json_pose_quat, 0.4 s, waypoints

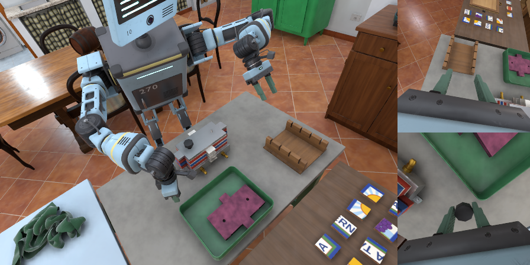R 648 -118 78, 0 1 -100, 97 -24 0, 39. L 499 375 227, 63 16 -76, 25 -97 0, 52. Base. Camera 1068 -92 810, -66 17 -73, 39 91 -14
{"right": {"position": [0.648, -0.118, 0.078], "rotation": [0.002, -0.787, -0.617, -0.004], "gripper": 0.039}, "left": {"position": [0.499, 0.375, 0.227], "rotation": [0.042, -0.932, -0.118, -0.341], "gripper": 0.052}, "base": [0.000, 0.000, 0.000]}

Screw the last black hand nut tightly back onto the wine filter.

{"right": {"position": [0.628, -0.055, 0.122], "rotation": [0.001, -0.565, -0.825, -0.002], "gripper": 0.035}}
